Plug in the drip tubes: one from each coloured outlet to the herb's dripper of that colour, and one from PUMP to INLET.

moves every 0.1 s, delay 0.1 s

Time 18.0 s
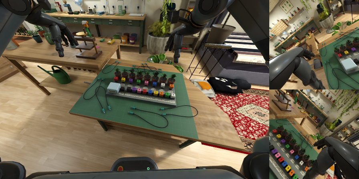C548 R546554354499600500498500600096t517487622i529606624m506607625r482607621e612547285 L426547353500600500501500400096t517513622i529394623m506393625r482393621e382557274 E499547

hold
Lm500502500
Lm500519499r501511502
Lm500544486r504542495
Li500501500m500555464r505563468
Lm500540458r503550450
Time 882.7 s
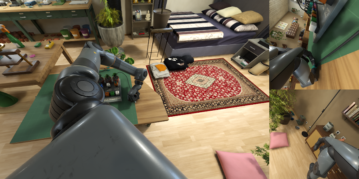C555 R621586235500600500557500418028t517516608i527577609m506544575r487540567e603515172 L501659330522582448580515558000t517466607i525443609m506456565r487459558e451567345 E543554

Lt500502500i500498500
Lt500503499i500497500
Lt500505499i500494500r500500501
Lt501504500i501493500m500501504r500500504
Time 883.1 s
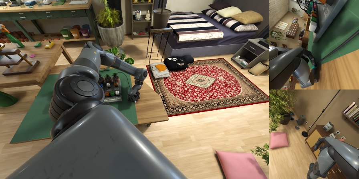C555 R621586235500600500557500418028t517516608i527577609m506544575r487540567e603515172 L501659330522582448580516558006t517470606i525440608m506456566r487460559e451567345 E543554

Lt501502501m500500506r500500505
Lm500500506r500500505
Li500500501m500500504r500500504
Lt500501501m500500503r500500503
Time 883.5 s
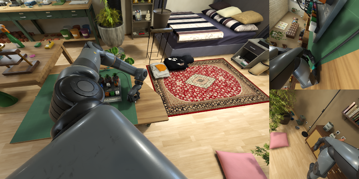C555 R621586235500600500557500418028t517516608i527577609m506544575r487540567e603515172 L501659330522582448580515558010t517471607i526434609m506456573r487460565e451567345 E543554

hold
L499501501
L499501502
L499501502
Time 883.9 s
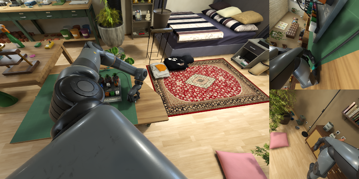C555 R621586235500600500557500418028t517516608i527577609m506544575r487540567e603515172 L501659331522582448580515558010t517472608i526435609m506456575r487460566e451567345 E543554

L499501502i500501500
hold
hold
Lt500499501i500502500
Lt500496500i499505500
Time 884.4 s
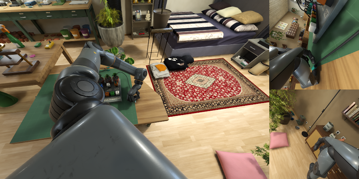C555 R621586235500600500557500418028t517516608i527577609m506544575r487540567e603515172 L501659331522582448580515558009t517472608i526436609m506456575r487460566e451567345 E543554

hold
Lt501496500i500505500
Li499505500
Li499505500
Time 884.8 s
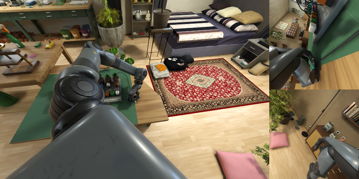C555 R621586235500600500557500418028t517516608i527577609m506544575r487540567e603515172 L501659331522582448580515558002t517468608i525442609m506456575r487460566e451567345 E543554

Lt500500499i500502500
R500500500 L501501500t501497498i500504498m500500499
Lt501490494i499509494m500500497r500500497
Lt502484492i499513491
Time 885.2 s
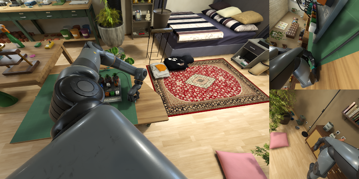C555 R621586235500600500557500418028t517516608i527577609m506544575r487540567e603515172 L501659331522582448580516558000t517467607i525444608m506456574r487460566e451567345 E543554

Lt502486493m500500497r500500497
Lt503485493i499515491m500500497r500500497
Lt504486494m500500497r500500497
Lm500500497r500500497
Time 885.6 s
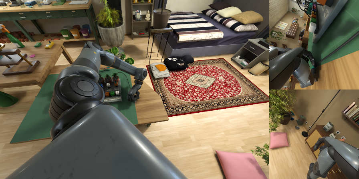C555 R621586235500600500557500418028t517516608i527577609m506544575r487540567e603515172 L501659331522582448580515558000t516466606i525444609m506456570r487460561e451567345 E543554

Lt504485493m500500497r500500497
L500500500i499515490m500500497
L499491500499500500500m500500497r500499498
L498478502498500500500t504486493m500500497
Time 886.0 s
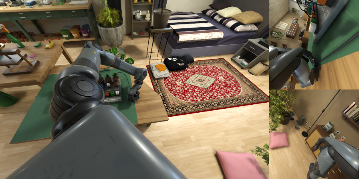C555 R621586235500600500557500418028t517516608i527577609m506544575r487540567e603515171 L501657331522582447580516557000t516466607i525444609m506456566r487460558e451566345 E543554

L495465507497499499500t503491496i499511493r500499498
L492457511497498499500t503494498i499508495m500499498r500499499e484475499
L489455514498496499500t503493497i499509494r500499499e480472496
L488454516499495498500t503491496i499511493r500498499e477473494
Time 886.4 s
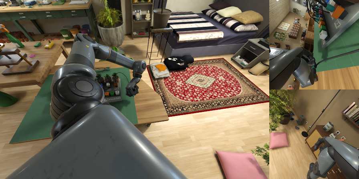C555 R621585235500600500557500418028t517516608i527577609m506544575r487540567e603515171 L498639335524580446578516560000t517466607i525444609m506455563r487458557e444555344 E543554

L487454518500494498500t503489495i499512492e477474491
L486456519501493498500t503487494i499513491e479477490
L485457521503493497500t504486494i499515490e477477487
L485458521504493497500t504485493i499516489e479477486
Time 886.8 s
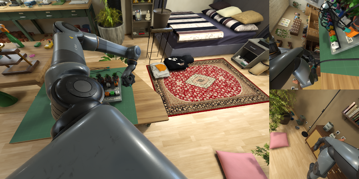C555 R621585235500600500557500418028t517516608i527577609m506544575r487540567e603515171 L492620344533581451573512568000t516466607i525444609m506455563r486457556e434544340 E543554

R500500500 L485458521504492497500t503488495i499513491
L485458521505492497500t503490496i499511492
L484457522507492496500t503494498i500508495
L483458521508492496500
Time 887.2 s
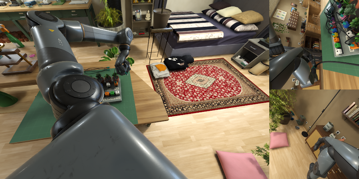C555 R621585235500600500557500418028t517516608i527577609m506544575r487540567e603515171 L486602354543582462564502577000t517466607i525444609m506455563r486457556e425536333 E543554

L484459521509491496500
L484459522509491496500
L483459522509491495500
L482459521510491495500
